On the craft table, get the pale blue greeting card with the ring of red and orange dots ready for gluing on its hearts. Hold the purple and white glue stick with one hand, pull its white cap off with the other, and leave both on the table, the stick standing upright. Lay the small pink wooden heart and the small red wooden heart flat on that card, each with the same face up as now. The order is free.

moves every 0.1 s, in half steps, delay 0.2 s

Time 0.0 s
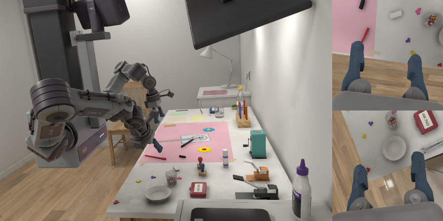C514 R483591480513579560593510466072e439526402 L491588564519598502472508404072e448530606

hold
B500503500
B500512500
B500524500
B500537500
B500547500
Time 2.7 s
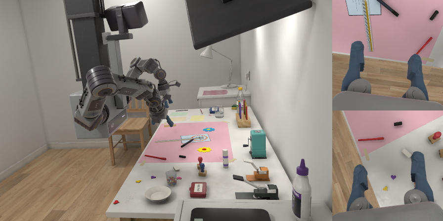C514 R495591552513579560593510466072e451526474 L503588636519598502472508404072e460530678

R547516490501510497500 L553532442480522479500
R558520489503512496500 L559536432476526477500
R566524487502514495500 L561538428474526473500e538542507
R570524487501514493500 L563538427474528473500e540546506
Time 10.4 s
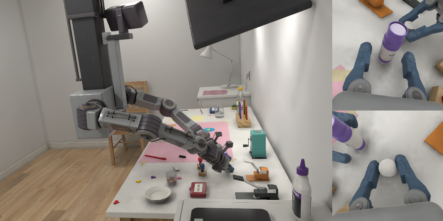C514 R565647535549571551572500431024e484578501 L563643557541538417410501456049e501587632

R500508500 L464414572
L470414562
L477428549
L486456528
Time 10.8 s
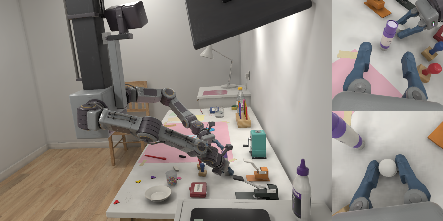C514 R565649535549571551572500431024e484579501 L557630569541538417410501456049e500573650

hold
hold
L498498501
hold
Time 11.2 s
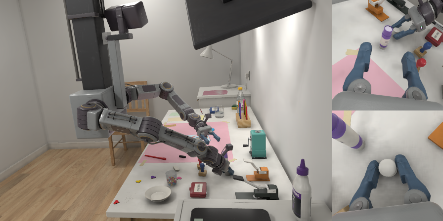C514 R565649535549571551572500430024e484579502 L555625573540537417410500457049e499569654

hold
R500500500500500500524
hold
hold
hold
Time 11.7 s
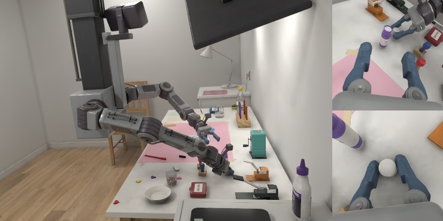C514 R565649535549571550572500430024e484579501 L555625573540537416410500457049e499569655

hold
hold
hold
hold
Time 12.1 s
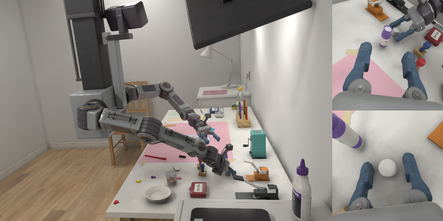C514 R565649535549571550572500430048e484579502 L555625573540537416410500457049e499569655

R499498498
R493486490
R484472484
R475456475
R470444471
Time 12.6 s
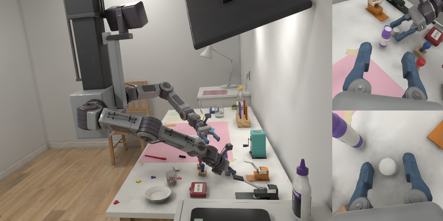C514 R564647534549571550572499430048e483576499 L555625573540537416410500457049e499569655

R469432469
R470422471
R471416472
R475416475
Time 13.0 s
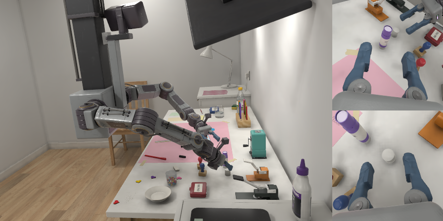C514 R559636529550571550572499430048e480564488 L555625573540537416410500457049e499569655

R480430479
R485448485
R492470493
R496486497
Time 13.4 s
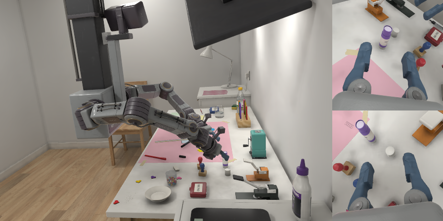C514 R555623525550571550572499430048e476554482 L555625573540537416410500457049e499569655

hold
hold
hold
B499502500
B497508500
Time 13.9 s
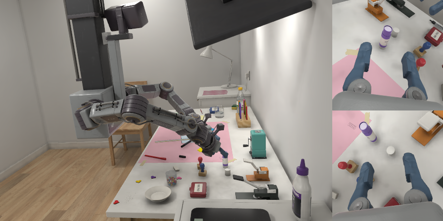C514 R554621524549571550572500430048e475553481 L555625573540537416410500457049e499569655

B493517500
B489526500
B485535500
B482543500
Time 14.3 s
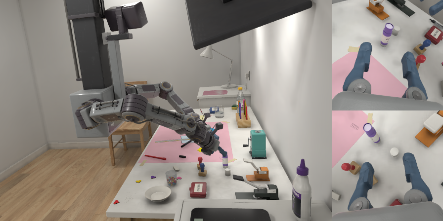C514 R553621531549571551572500430048e473553488 L554625579540537416410500457049e497569661

B480549500
B478555500
B476559500
B474562500
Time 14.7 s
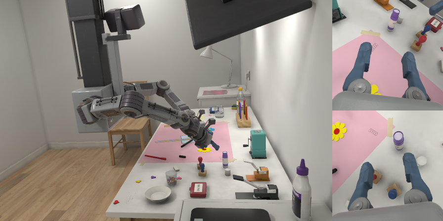C514 R548621553549571551572500430048e468553510 L549625601540537416410500457049e492569683

B473563500
B473564499
B474563499
B475560500
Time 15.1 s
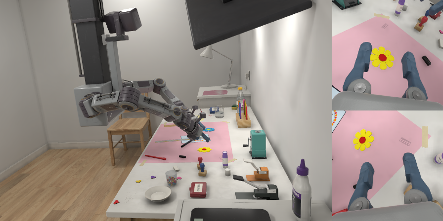C514 R540622582549571550572500430048e461553539 L542625630540537416410500457049e485569712

B477556500
B479551500
B481546500
B484539500
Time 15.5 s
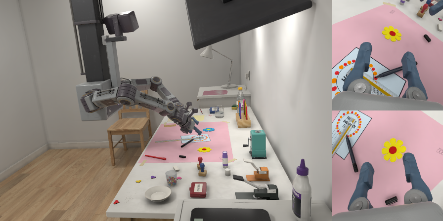C514 R534622608549571550572500430048e455553565 L535625656540537416410500457049e479569738

B488531500
B491522500
B494512500
hold
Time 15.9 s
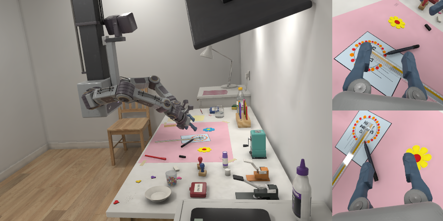C514 R531622623549571550572500430048e452553580 L532625671540538416410500457049e476569753

hold
L503500496
hold
hold
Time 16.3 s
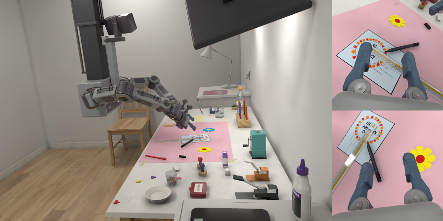C514 R531621623549571550572500430048e451553580 L532625671540537416410500457049e475569754

hold
hold
R488502482500504500488 L493494520504494503500
R474502460500510500500 L480486543507488505500
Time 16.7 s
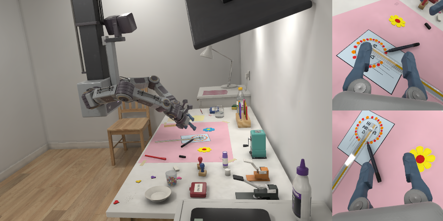C514 R531621623549571550572500430048e451553580 L532625672540537416410500457049e475569754

R454504432500516500500 L467474573510482510500
R441506412500520500500 L457468592514478513500
R433508398500522500500 L453464605517474514500
R430510392500524500500 L449462612518472516500
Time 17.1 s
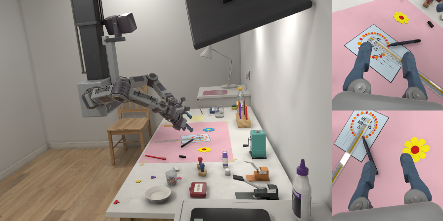C514 R524622613554571546566499425036e444551572 L527621682546544423414499448049e470562763

R429510391501524502500 L448462613518470516500
R427508392501524502500 L448462613518470516500
R426508390500524500500 L448462613518470517500
R428508389500524500500 L448462613518472517500
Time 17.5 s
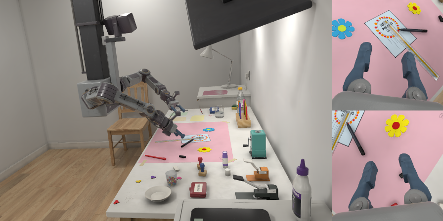C514 R512623594560571538554500416036e429551561 L518614702554555437425498434049e454556779

R428508389500526500500 L448464610518472516500
R428508389498526501500 L452466604517474514500
R425510388498526501500 L461474583514478513500
R427510387498524501500 L471482564510482510500
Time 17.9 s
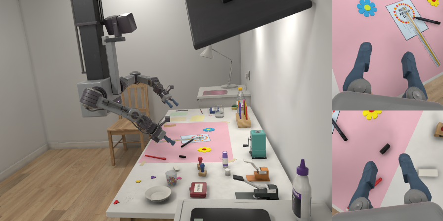C514 R499624575565570529541500409036e411555553 L509607722558566452437499422049e435563789

R428510389500524500500 L483490536
R430510392501524502500e405614509 L493496517505494504500
R428510393501526502500e425604518 L498498505
R425510391501526502500e439576522
